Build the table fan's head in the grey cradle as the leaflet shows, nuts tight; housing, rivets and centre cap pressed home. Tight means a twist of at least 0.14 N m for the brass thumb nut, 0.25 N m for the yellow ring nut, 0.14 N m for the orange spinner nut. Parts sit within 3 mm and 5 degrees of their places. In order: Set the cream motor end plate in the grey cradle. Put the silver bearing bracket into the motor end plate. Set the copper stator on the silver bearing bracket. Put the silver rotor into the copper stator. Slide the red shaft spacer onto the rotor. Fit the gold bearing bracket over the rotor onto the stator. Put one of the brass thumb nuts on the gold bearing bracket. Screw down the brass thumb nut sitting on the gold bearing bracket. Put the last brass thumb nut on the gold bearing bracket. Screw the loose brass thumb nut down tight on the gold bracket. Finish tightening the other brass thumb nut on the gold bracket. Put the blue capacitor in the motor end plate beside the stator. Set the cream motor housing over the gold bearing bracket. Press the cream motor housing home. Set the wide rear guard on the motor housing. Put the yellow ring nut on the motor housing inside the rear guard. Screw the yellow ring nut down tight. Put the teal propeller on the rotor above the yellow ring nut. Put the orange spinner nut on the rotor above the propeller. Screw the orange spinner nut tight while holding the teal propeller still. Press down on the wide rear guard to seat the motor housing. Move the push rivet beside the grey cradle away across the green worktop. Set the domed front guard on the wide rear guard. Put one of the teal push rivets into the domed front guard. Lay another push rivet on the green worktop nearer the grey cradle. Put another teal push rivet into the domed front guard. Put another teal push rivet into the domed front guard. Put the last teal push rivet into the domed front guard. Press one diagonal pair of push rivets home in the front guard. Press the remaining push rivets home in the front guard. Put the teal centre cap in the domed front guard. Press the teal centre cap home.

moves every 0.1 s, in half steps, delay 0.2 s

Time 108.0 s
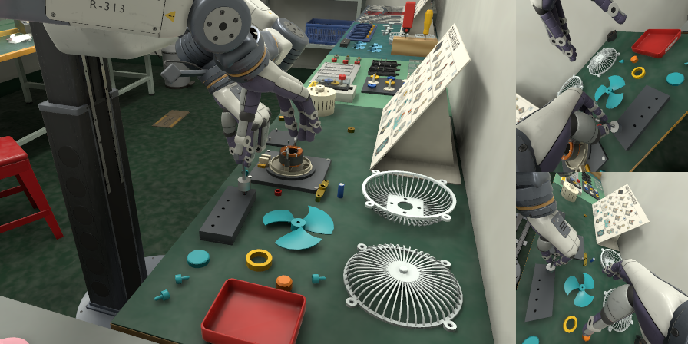C529 R505564394500600500575500566096t515488623i521606624m504606625r487607622l472604602e413499348 L494587426500600500417500556000t515464624i517445626m506456568r490458560l478459555e516553511

L532452539500510500500t501494499i500506498m500500499e536470541
L546454556500514500500t501493498i501507497r499500499l500500499
L555456567500518502500i501508497m500500498r499500498
L559458571500520502500t501492498i501509497m500500497r500499497l500500498
L559462573500520500500t501491497l500499498
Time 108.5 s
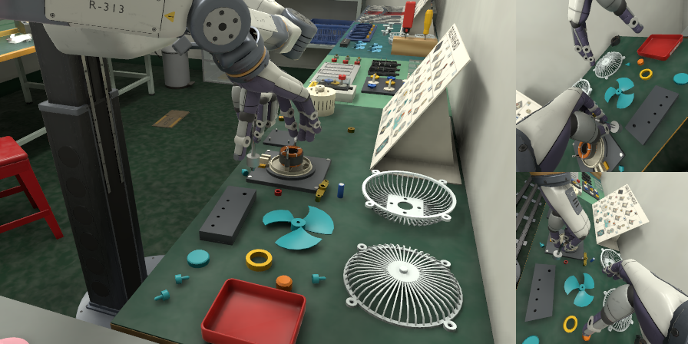C529 R505564394500600500575500566096t515488623i521606624m504606625r487607622l472604602e413499348 L500577433500600500421500561000t515464624i516446626m506456567r490458560l478459555e522547518

L557474573500518500500m500499497r500499498e523468608
L555492571500518500500r500499498l500499498
L546514556500514500500
L532530539500510500500
L516532521
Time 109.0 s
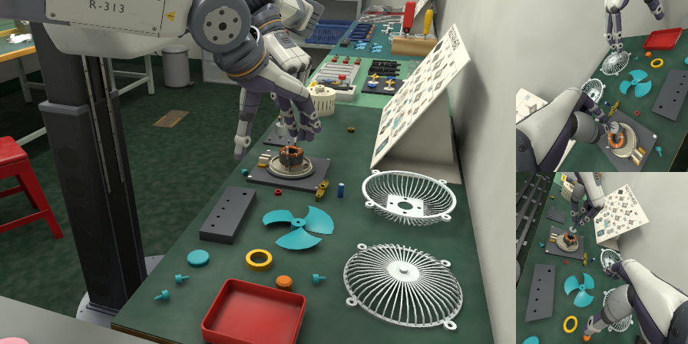C529 R505564394500600500575500566096t515488623i521606624m504606625r487607622l472604602e413499348 L515569452500600500432500574000t515463624i516446626m507455564r490457557l478458552e529540545

L505526508
L500514500
hold
hold
hold
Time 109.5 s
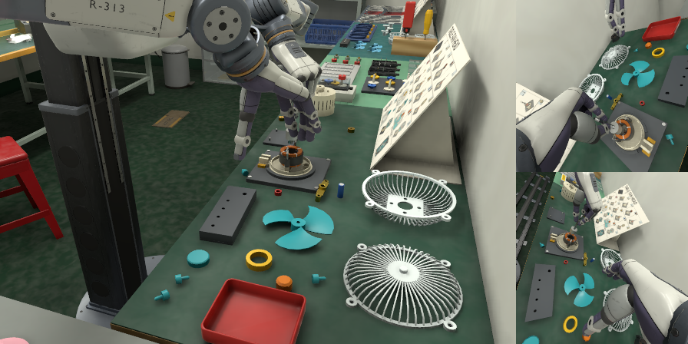C529 R505564394500600500575500566096t515488623i521606624m504606625r487607622l472604602e413499348 L519576457500600500436500577000t515463624i516446626m506455563r490457556l478458551e527542555

L500500500500502498500
L498502498498502496500
L498504500495500494500
L496504500495500492500
L498504500
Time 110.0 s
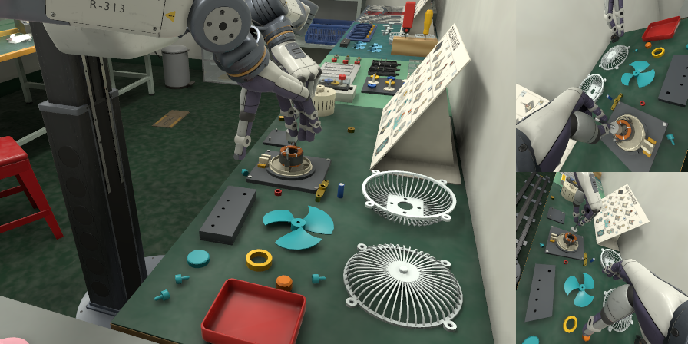C529 R505564394500600500575500566096t515488623i521606624m504606625r487607622l472604602e413499348 L519576457501600499436501577000t515463624i516446626m506455563r490457556l478458551e527542555

L500504500498500496500
L500506500
L500508500
L500510500
L500510500
